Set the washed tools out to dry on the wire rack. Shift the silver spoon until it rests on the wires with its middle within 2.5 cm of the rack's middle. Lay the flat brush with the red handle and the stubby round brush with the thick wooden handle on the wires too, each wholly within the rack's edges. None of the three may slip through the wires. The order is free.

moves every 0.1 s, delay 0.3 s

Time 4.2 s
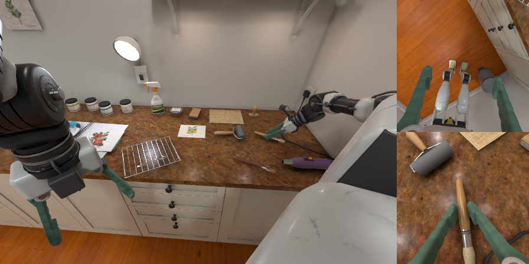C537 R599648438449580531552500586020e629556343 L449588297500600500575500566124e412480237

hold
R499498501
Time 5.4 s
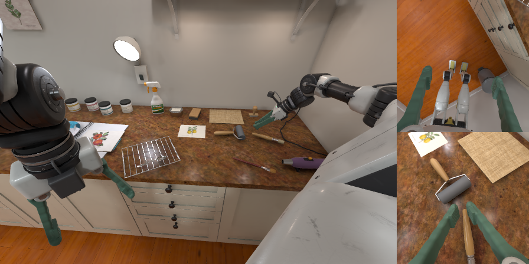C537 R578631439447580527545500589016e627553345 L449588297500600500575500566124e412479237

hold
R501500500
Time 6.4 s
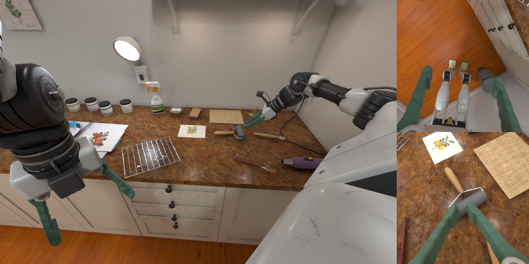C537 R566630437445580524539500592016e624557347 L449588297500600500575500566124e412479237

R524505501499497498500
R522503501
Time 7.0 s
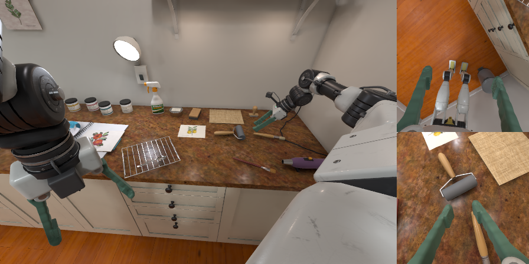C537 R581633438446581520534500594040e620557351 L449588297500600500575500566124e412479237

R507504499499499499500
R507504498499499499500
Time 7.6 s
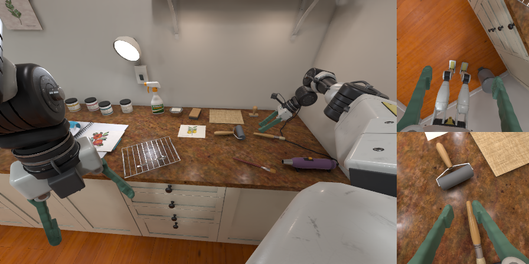C537 R588634438446583517531500595040e610556357 L449588297500600500575500566124e412479237

R511504498499499499500e498496502
R512504499499499499500e492498504
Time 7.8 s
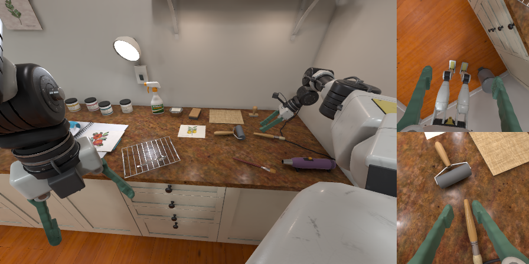C537 R590634439446582518530499595040e606554359 L449588297500600500575500566124e412479237

R513503502500499499500e492499504
R513502502500498498500
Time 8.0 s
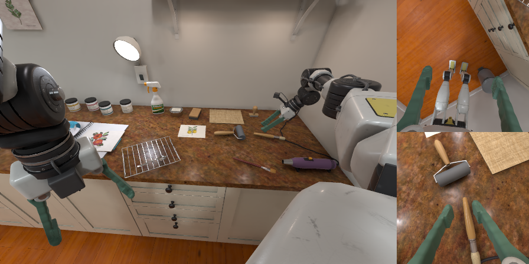C537 R592634439446583516529500596040e607552360 L449588297500600500575500566124e412480237

R511502501
R505501500
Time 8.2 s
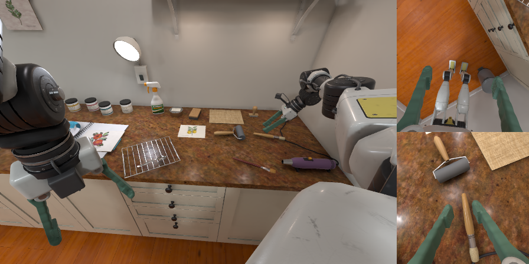C537 R594635439447583516529500596040e605552361 L449588297500600500575500566124e412480237

hold
hold
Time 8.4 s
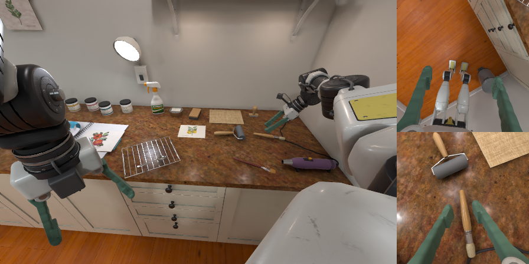C537 R597635439447584515527500596040e604552361 L449588297500600500575500566124e412480237

hold
R502511500
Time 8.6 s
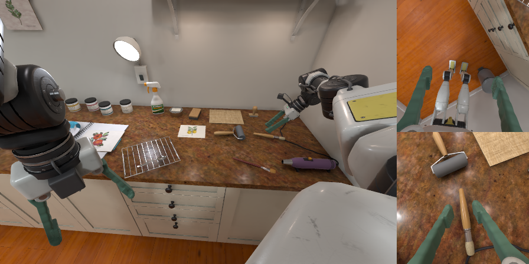C537 R597635439448584515527500596040e604552361 L449588297500600500575500566124e412480237

R504522499500499500500
R503525499
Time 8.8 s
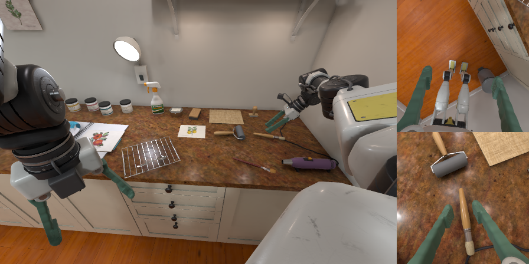C537 R598636439448584515527500596040e604552361 L449588297500600500575500566124e412480237

R502523500
R501519501
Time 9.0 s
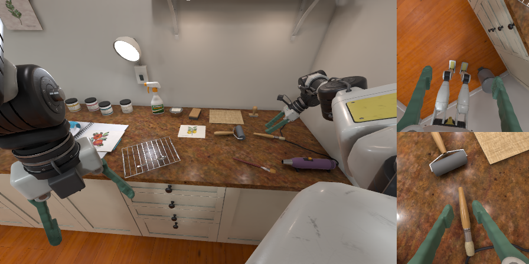C537 R598639439448584515527500596040e604553361 L449588297500600500575500566124e412480237

R501515501
R501508501
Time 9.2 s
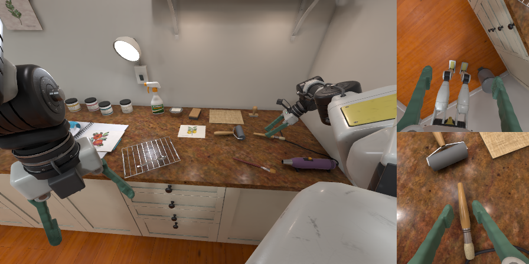C537 R599644439447584514526500596040e603556361 L449588297500600500575500566124e412480237

hold
hold
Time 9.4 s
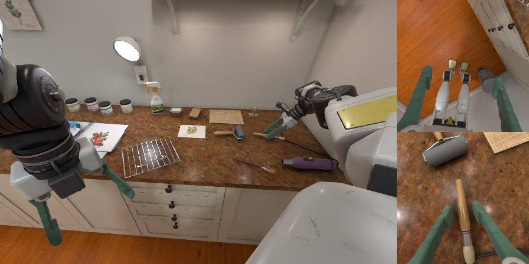C537 R599648439447584514526500597040e602559361 L449588297500600500575500566124e412480237

hold
R500503501500500500490
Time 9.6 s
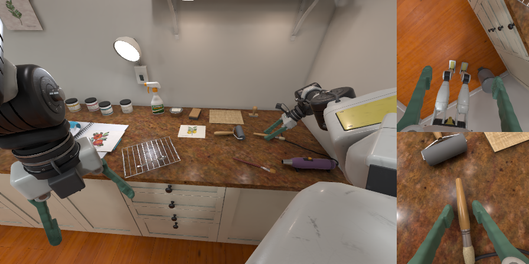C537 R599649439447584515527500596040e602561361 L449588297500600500575500566124e412480238

R500503501500500500490
R500503501500500499490
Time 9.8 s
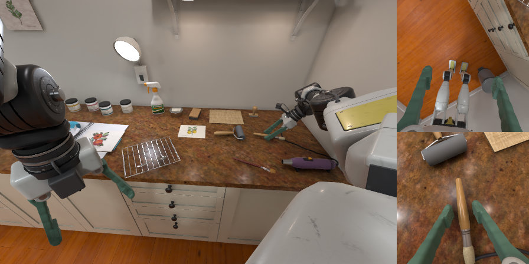C537 R599649439447584514527500596040e602561361 L449588297500600500575500566124e412480238

R500503501500500500484
hold
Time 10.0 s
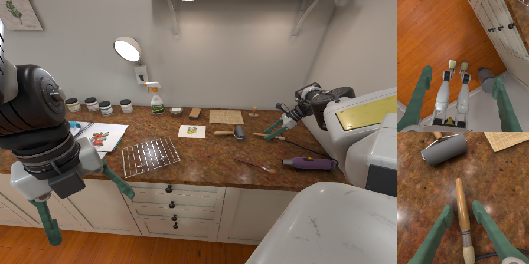C537 R599649439447584514527500596037e602561361 L449588297500600500575500566124e412480238

hold
hold
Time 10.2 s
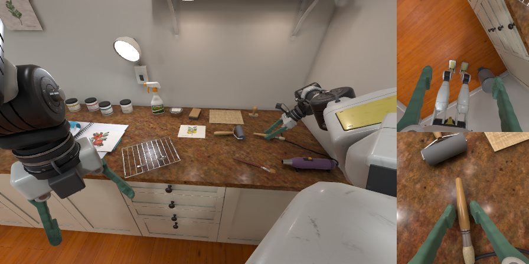C537 R599649439448584514527500596028e602561361 L449588297500600500575500566124e412480238

hold
R499502500500500499495
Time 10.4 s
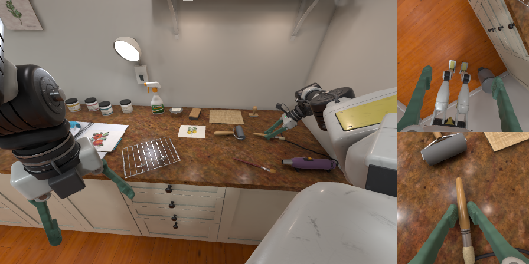C537 R599649439447584514527500596020e602561361 L449588297500600500575500566124e412480238

hold
hold
R499488500
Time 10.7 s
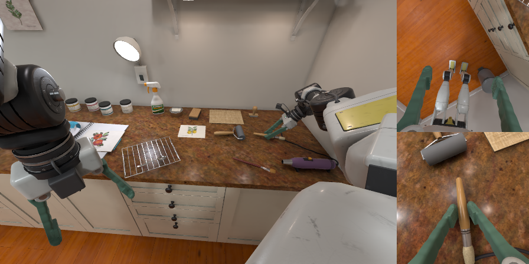C537 R599649439447584515527500596020e602561361 L449588297500600500575500566124e412480238

R497473500
R488463499500499501500
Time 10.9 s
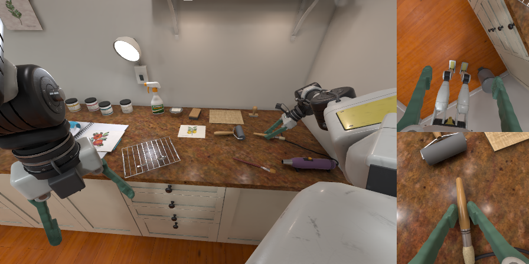C537 R599649439448584515527500596020e602561361 L449588297500600500575500566124e412480237

R476464494499497501500
R470475492499496500500e519483491
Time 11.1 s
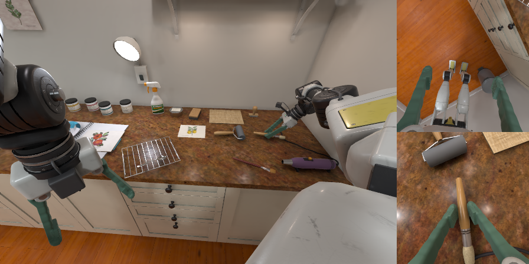C537 R599645439448584515527500596020e602559360 L449588297500600500575500566124e412480237

R470487493499497500500
R471492494500497501500
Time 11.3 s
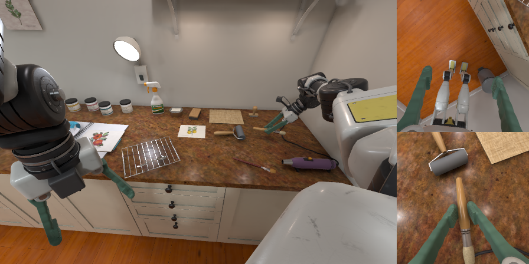C537 R595637439447584515526499597020e604554361 L449588297500600500575500566124e412480237

R466493494500497501500
R457496493500496500500
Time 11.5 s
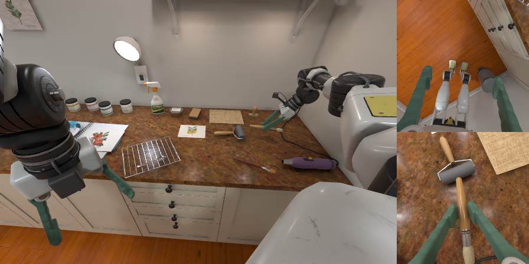C537 R589633438448584513523500597020e608549359 L449588297500600500575500566124e412479237

R449498492500495500500
R446498491500495501500
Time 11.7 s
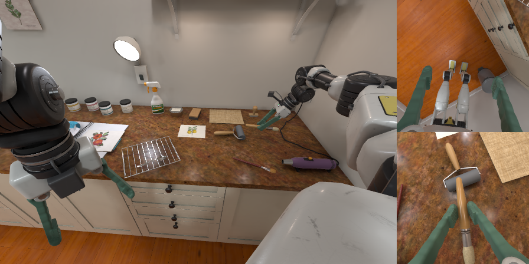C537 R582631436447584512522500598020e613549356 L449588297500600500575500566124e412479237

R447499491500495501500
R447499491500495501500
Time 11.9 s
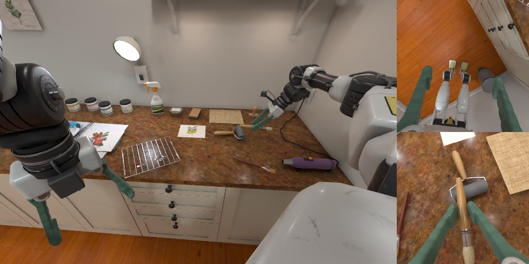C537 R572631435447584510518500598020e615549355 L449588297500600500575500566124e412479237

R447499491500495500500
R447499491500495500500
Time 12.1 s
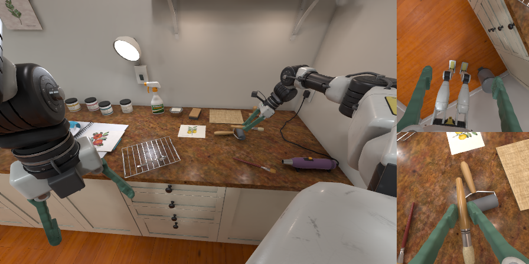C537 R561630433447584508515500599020e615549355 L449588297500600500575500566124e412479237

R447499491500496501500
R447500491500496501500
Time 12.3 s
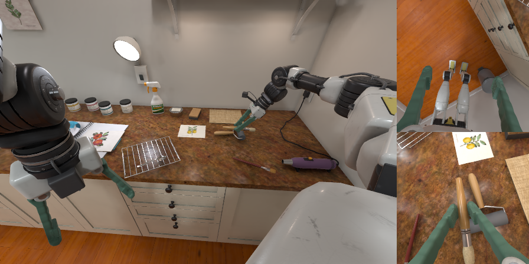C537 R549630430446584506511500599020e613550356 L449588297500600500575500566124e412480237

R447499491500495500500
R447498491500495500500
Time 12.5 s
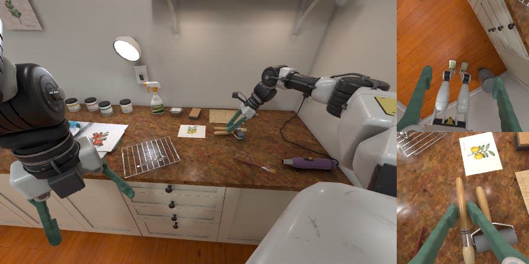C537 R537630429446584504507500600020e609551358 L449588297500600500575500566124e412479237

R447499492500495500500e469500512
R447500491500495500500
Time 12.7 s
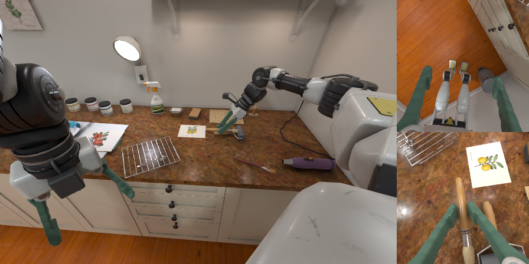C537 R526630426445584502504500600020e605552360 L449588297500600500575500566124e412479237

R447499491501496500500
R447499491501496500500
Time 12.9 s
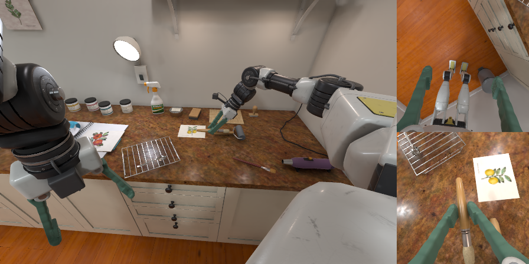C537 R514630424446584500500500600020e598553363 L449588297500600500575500566124e412479237

R447498491500495501500
R447499492500495501500
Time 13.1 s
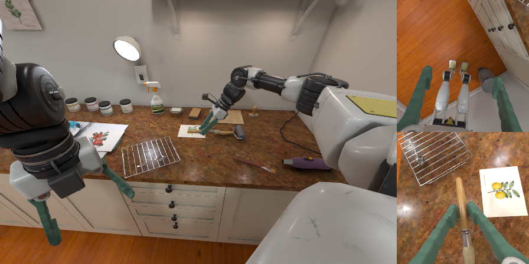C537 R502630422446584498496500600020e591553366 L449587297500600500575500566124e412479237

R447500491500496500500
R447500491501496500500
